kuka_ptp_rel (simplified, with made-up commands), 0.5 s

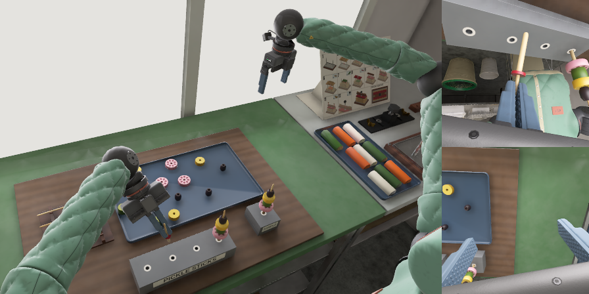R joints 131 50 -112 95 -64 98 -138, 762 -336 1198, 0 0 -100, 0 -100 0, 110. L joints 117 49 -115 107 146 -101 45, 606 225 1037, -69 -14 -71, -5 -97 25, 3. Torso joints 543. Base. Camera 208 533 1809, 48 -56 -67, -68 -72 12

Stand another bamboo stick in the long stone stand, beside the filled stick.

L: PTP_REL {A1 2.74, A2 -1.02, A3 -4.08, A4 3.51, A5 9.24, A6 2.95, A7 18.17}
L: GRIP(3.6)
